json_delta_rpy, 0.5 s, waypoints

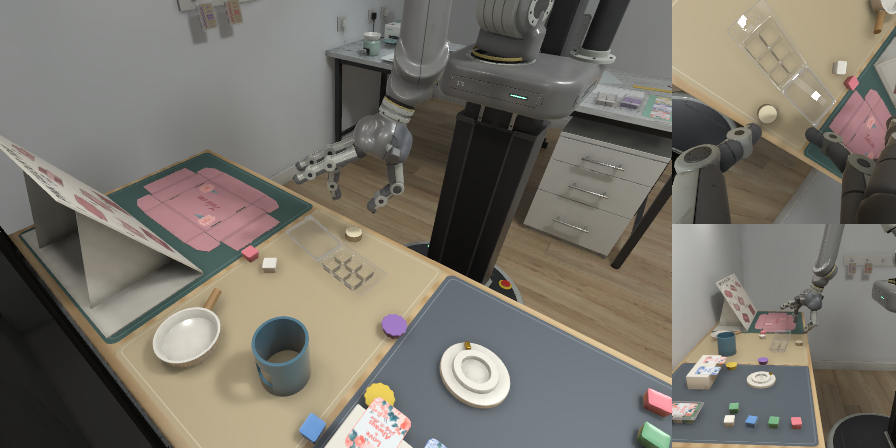R 464 -80 107, 32 -20 -93, 59 -72 36, 57, tips 0 -42 176, 30 125 157, 0 39 178, -30 125 157. Base. Camera 954 297 535, -58 -51 -63, -66 75 0

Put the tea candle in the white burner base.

{"arm": {"position": {"x": 2.7, "y": 1.6, "z": -26.1}, "rotation": {"roll": 16.0, "pitch": -0.8, "yaw": -31.8}, "thumb": {"thumb_x": 0.0, "thumb_y": 0.1, "thumb_z": 0.1}, "index": {"index_x": 0.0, "index_y": -0.3, "index_z": -0.5}, "middle": {"middle_x": 0.0, "middle_y": 0.4, "middle_z": 0.1}, "ring": {"ring_x": 0.0, "ring_y": -0.2, "ring_z": -0.5}}}
